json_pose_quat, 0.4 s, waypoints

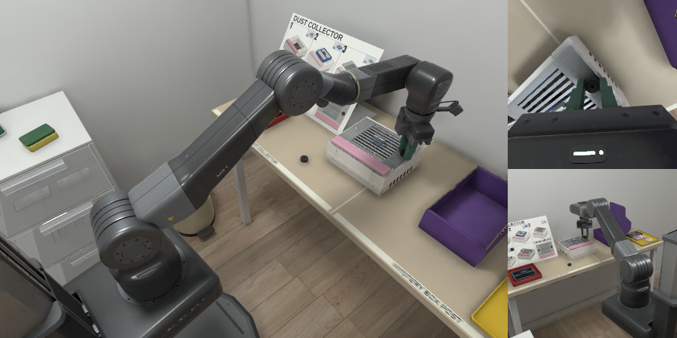R 769 -230 95, 0 0 -100, -63 -77 0, 23. Camera 25 -478 765, 43 55 -72, 73 -68 -7
{"arm": {"position": [0.769, -0.230, 0.095], "rotation": [0.001, -0.942, 0.337, 0.000], "gripper": 0.023}}

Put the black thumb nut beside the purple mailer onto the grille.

{"arm": {"rotation": [0.001, -0.686, 0.728, 0.001], "gripper": 0.010}}
